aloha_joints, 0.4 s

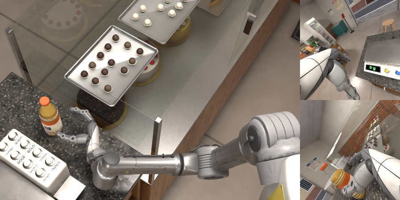R joints 6 13 8 97 111 70 -18, 588 -568 123, 80 -59 -6, -59 -80 0, 77, tips 11 4 134, 25 98 136, 6 98 135, -11 99 131. L joints 102 34 -77 87 -110 80 -103, 642 -54 395, 0 0 -100, -100 0 0, 104, tips 9 10 133, 25 -112 135, 6 -113 135, -11 -113 131. Torso joints 911. Camera 496 131 1422, -13 -49 -86, -98 20 4
[1.777, 0.600, -1.345, 1.519, -1.919, 1.403, -1.806, 1.00, 0.009, 0.010, 0.133, 0.025, -0.112, 0.135, 0.006, -0.113, 0.135, -0.011, -0.113, 0.131, 0.100, 0.232, 0.148, 1.694, 1.937, 1.218, -0.310, 0.74, 0.011, 0.004, 0.134, 0.025, 0.098, 0.136, 0.006, 0.098, 0.135, -0.011, 0.099, 0.131, 0.911]

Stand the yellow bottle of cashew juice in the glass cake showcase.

[1.777, 0.598, -1.345, 1.516, -1.919, 1.402, -1.808, 1.00, 0.009, 0.010, 0.133, 0.025, -0.112, 0.135, 0.006, -0.113, 0.135, -0.011, -0.113, 0.131, 0.139, 0.257, 0.166, 1.622, 1.957, 1.188, -0.299, 0.80, 0.011, 0.001, 0.134, 0.025, 0.101, 0.136, 0.006, 0.101, 0.135, -0.011, 0.101, 0.131, 0.911]
